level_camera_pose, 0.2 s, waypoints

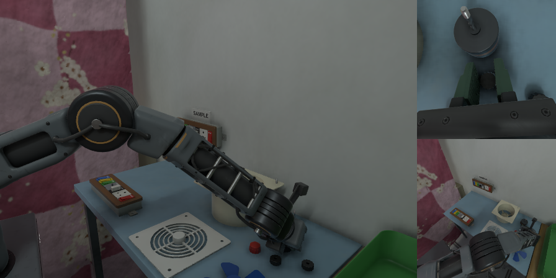R 186 415 582, 39 72 57, 82 1 -58, 23. Base. Camera 1242, 0 27 96, 100 1 0
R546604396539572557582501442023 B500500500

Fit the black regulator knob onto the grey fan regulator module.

R544590397539572557582501442000
